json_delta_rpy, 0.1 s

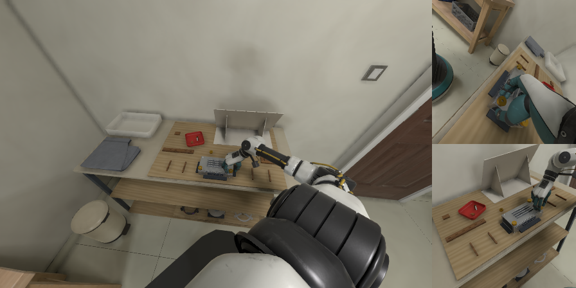R 358 -415 79, 0 -1 -100, 61 79 -1, 31, tips 15 24 124, 24 70 125, 7 69 125, -10 40 66, -21 39 59. Base. Head -39 45. Camera 52 -57 760, 55 -44 -71, -63 -78 0

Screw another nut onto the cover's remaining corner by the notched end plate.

{"arm": {"rotation": {"roll": -0.3, "pitch": 0.2, "yaw": 10.7}}}
